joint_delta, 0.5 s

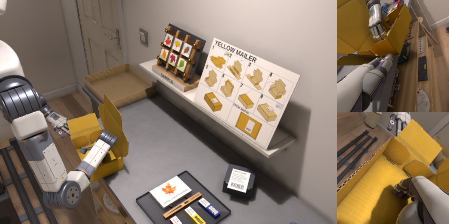R joints 1 20 -33 101 46 -65 -54, 356 -42 837, 2 1 -100, 13 99 1, 80, tips 15 -1 125, 21 94 126, 4 94 125, -13 95 121, -28 95 107. L joints 22 71 -89 106 27 5 8, 278 243 825, 9 -15 -99, -46 87 -17, 29, tips 55 -104 74, 25 -141 99, 4 -154 102, -18 -145 97, -40 -123 85. Torso joints 870. Base. Camera -53 -1118 1899, 49 65 -58, 79 -61 -1

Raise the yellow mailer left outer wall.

R502500498479506504485485t497504500i500500500m502497501r500500500l500501500 L643497357494460524562503t501500500i501494493m500499499r500500500l500499499 B500500500
